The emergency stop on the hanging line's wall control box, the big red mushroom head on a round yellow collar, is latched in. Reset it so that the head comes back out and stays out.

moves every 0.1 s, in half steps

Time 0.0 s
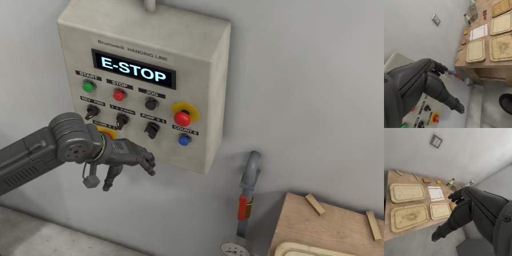C552 R559751357500600500590500543081t513490603i518589604m503590605r489590602l476588586e524719272 L476769434500600500410500457081t513510603i518411604m503410605r489410602l476412586e392751394

R498498496 L498498496m500501500r500501500
L501500498507500498500t500496501i500505501m500505500r500505500l500503502
L503506505518500494500
L507512514529500490500t500496501i500505501m500505500r500505500l500503502
L512520523537500486500t500494501m500501500r500503500l500503501e479536501
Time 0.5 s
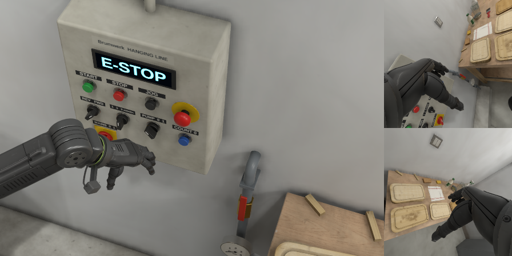C552 R559751357500600500590500543081t513490603i518589604m503590605r489590602l476588586e524719272 L478771436503599510410507457078t513506604i518416605m503416605r490416602l476415588e391752393

L517526532544500484500t500487502i500506501m500502500l500502501e479542506
L522532539547500484500t500496501i500501500e482538506
L524532543548500483500t500492501i500504501m500504500
L526534544548500483500t500506499i500498499m500501500
L526534544548500483500
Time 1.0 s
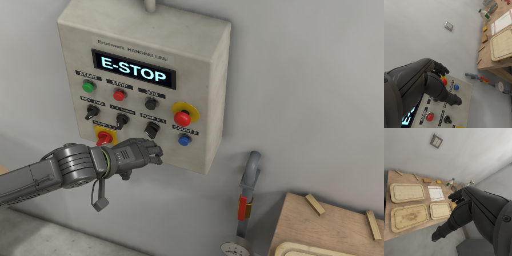C552 R559751357500600500590500543081t513490603i518589604m503590605r489590602l476588586e524719272 L483777446514590541412530463068t513499606i518420606m503419605r490417602l476417588e387758394

L524536546548500483500
L524536546548502483500
L524536546548502483500
L525536549548502483500
L526534550548500483500
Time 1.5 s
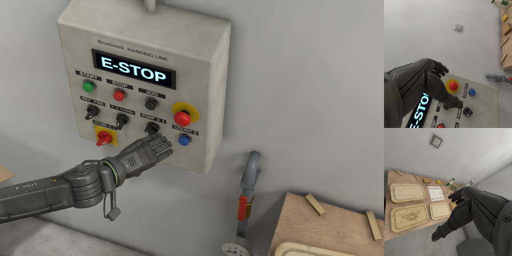C552 R559751357500600500590500543081t513490603i518589604m503590605r489590602l476588586e524719272 L488784457524570567417551477073t513504605i518418605m503418605r490417602l476417588e387766398

L528532551548500483500
L528530551548500483500
L528528551550500484500
L526526553550500484500
L526524553550498484500
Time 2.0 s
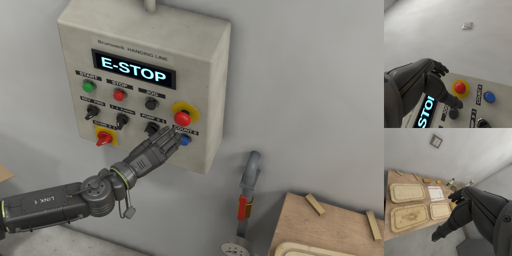C552 R559751357500600500590500543081t513490603i518589604m503590605r489590602l476588586e524719272 L494789470531540586424565497074t513504605i518418605m503418605r490417602l476417588e390787407

L525520552548498485500
L523516548547500484500
L518514541547500484500
L516510531543500486500
L511506522535500490500
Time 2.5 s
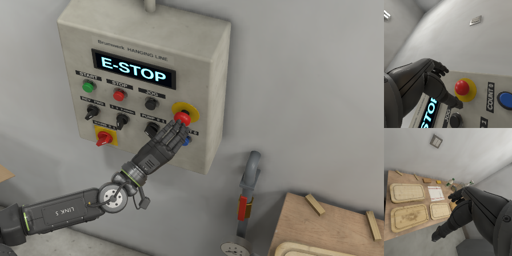C552 R559751357500600500590500543081t513490603i518589604m503590605r489590602l476588586e523719272 L498792480533508594432571518074t513504605i518418605m503418605r490417602l476417588e397801413

L507502511524500493500
hold
L500500497506500499500
L500498497
hold
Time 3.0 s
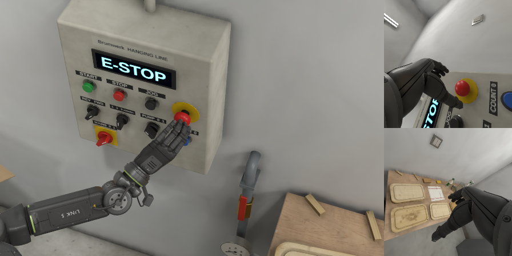C552 R559751357500600500590500543081t513490603i518589604m503590605r489590602l476588586e523719272 L499792481533500594433571523074t513504605i518418605m503418605r490417602l476417588e399803414

hold
L504500511t500498499i500504500m500503500r500503500l500501500
L511502527t500493499i500510500m500509500r500509500l500505502
L519502547t500489500i500513500m500512500r500512500l500507503
L523502558t500488500i500513500m500512500r500512500l501510503
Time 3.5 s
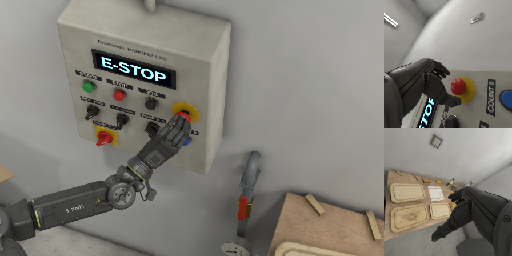C552 R559751357500600500590500543081t513490603i518589604m503590605r489590602l476588586e524719272 L501792486533500594433571524055t513496604i518429605m503428605r490427602l476422591e402802417

L521502553t500487500i500513500m500512500r500512500l501513502
L515500538500502500500t500489500i500505500m500511500r500511500l500513500
L508498522t500491500i500499500m500505500r500505500l500509500
L501498508500500500500t500501500i500501500m500499500r500505500l500503500
Lt501488498i500510499m500503499l500503500
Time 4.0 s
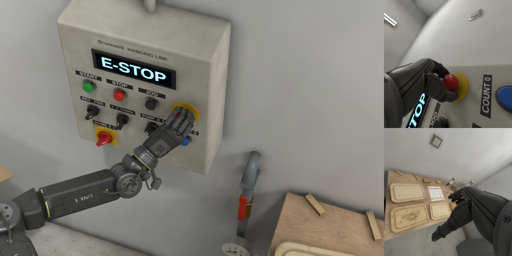C552 R559751356500600500590500543081t513490603i518589604m503590605r489590602l476588586e523719272 L503793493534500594433571524038t513486605i518435605m503436605r490439602l477437592e407799421

Lt502475493i499516497m500507498
Lt503466488i499520495m500510497
Lt503469489
Li500522494m500510497r500505500l500504500
Lt502474491i500521495m501508498
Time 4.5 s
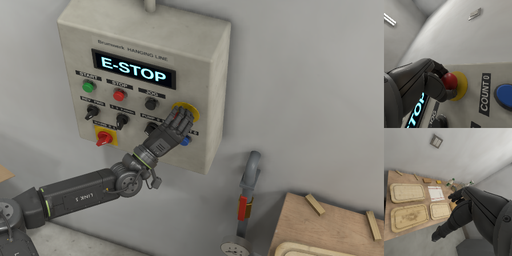C552 R559751357500600500590500543081t513490603i518589604m503590605r489590602l476588586e523719272 L503793494533500594433571524028t513480604i518437605m503441604r490443602l477441592e407799421

L500494490t502479494i500517497m501506499
L499496486t501482495i499514497m501504499
L496496483t501486497i499512498m500503500l500501500
L495496481t501489498i499510498m500502499
L493496476t501492498i499509498m500502499
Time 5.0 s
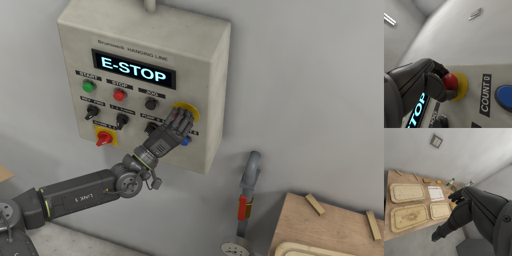C552 R559751357500600500590501543081t513490603i518589604m503590605r489590602l476588586e523719272 L503793493533500594433571523031t513482604i518437606m503440605r490446602l477444592e407799421

L493496476t500493499i499508499m500502499
R496498492 L495496478t500494499m500501500
L496496486t501491499i500508499m500502500
Lt501490498
Lt501491498
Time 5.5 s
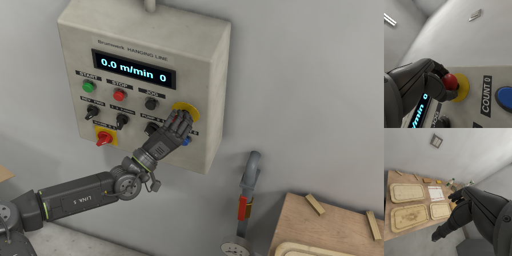C552 R559751357500600500590500543081t513490603i518589604m503590605r489590602l476588586e523719271 L503793492533500594433571523030t513482604i518438606m503441605r490446602l477444592e406799420

Lt501493499i500507499m500501499
Lt501495499i499506499
Lt500497499i499504499
Lt500499500i500502500m500501500
Lt499500500i501500500m500500501r500499500l500499500
Lt500501500i500499500m500499500r500498500l500498500
Lt500501500i500499500m500498500r500497500l500497500
Lt500501500i500498500m500498499r500497500l500497500
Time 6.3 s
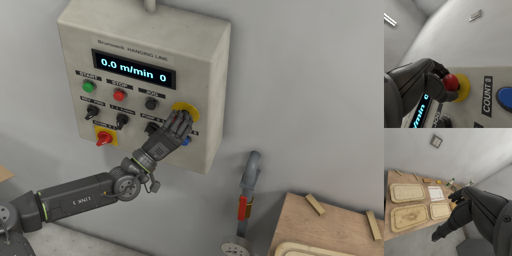C552 R559751357500600500590500543081t513490603i518589604m503590605r489590602l476588586e523719271 L502793491533500594433571524036t513486605i518435606m503439606r490444602l477442592e405800420

Lt500504499i500496499m500493499r500493500l500493500
Lt500510500i499490499m501488499r500486500l500484500
Lt500516500i499486499m501482499r500480500l499481498
Lt500517500i499487500m500483500r500483501l500483496
Lt500510500i500491500m500490500r500486499l501491496
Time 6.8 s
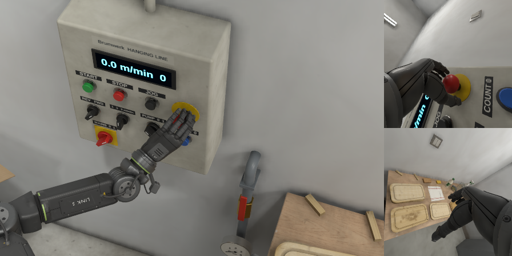C552 R559751356500600500590500543081t513490603i518589604m503590605r489590602l476588586e523719272 L502793490534500594433571524068t512501605i517421605m504420605r490424603l476422591e405800420

Lr500492499l501494497
L498498493
L492498481
L486498460l499497499
L475496433
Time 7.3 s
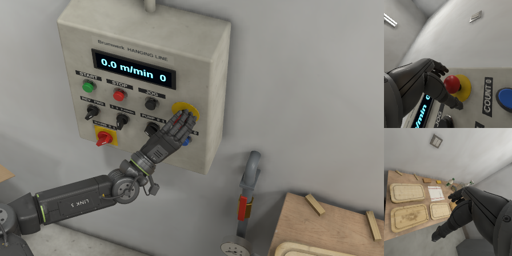C552 R559751357500600500590500543081t513490603i518589604m503590605r489590602l476588586e524719272 L502793488534500594433571524076t512505605i518417605m503416605r490416602l477418589e404800419

L467496408
L461496390
L459496386
L466496400
L472496420
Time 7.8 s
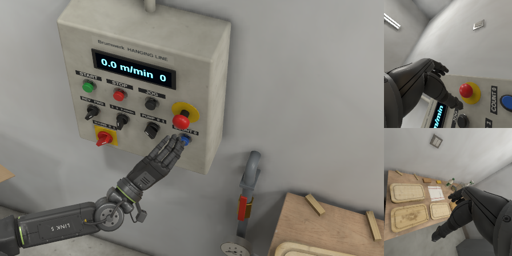C552 R559751356500600500590500543081t513490603i518589604m503590605r489590602l476588586e524719272 L494793469533500594433571523076t512505605i518417605m503416605r490416602l477416588e393804408

L484498450
hold
hold
L497498495
hold
